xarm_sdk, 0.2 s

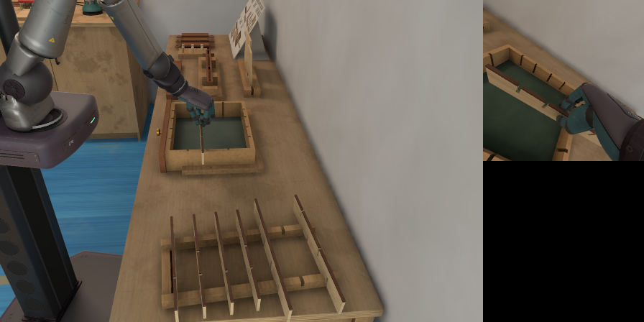R 424 253 134, -1 12 -99, 97 23 2, 1, tips 15 36 124, 23 52 126, 6 52 125, -9 40 60, -19 37 58. Base. Camera 669 -797 724, -9 82 -57, 99 13 2
arm.set_servo_cartesian([423.9, 253.4, 133.6, 178.7, -6.9, 103.5])
arm.set_gripper_position(7)
arm.move_thumb(14.8, 36.2, 124.1)
arm.move_index(22.8, 51.7, 125.9)
arm.move_middle(5.9, 52.1, 125.0)
arm.move_ring(-9.4, 40.1, 60.2)
arm.move_little(-19.4, 36.9, 57.7)
base.move(0.0, 0.0, 0.0)

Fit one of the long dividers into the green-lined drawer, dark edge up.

arm.set_servo_cartesian([384.6, 309.6, 130.5, 178.8, -2.5, 103.0])
arm.set_gripper_position(0)
arm.move_thumb(17.1, 55.1, 117.0)
arm.move_index(20.6, 41.1, 121.6)
arm.move_middle(5.5, 43.9, 121.0)
arm.move_ring(-9.6, 40.1, 60.4)
arm.move_little(-18.4, 37.3, 57.8)
base.move(-0.1, -0.1, 0.0)
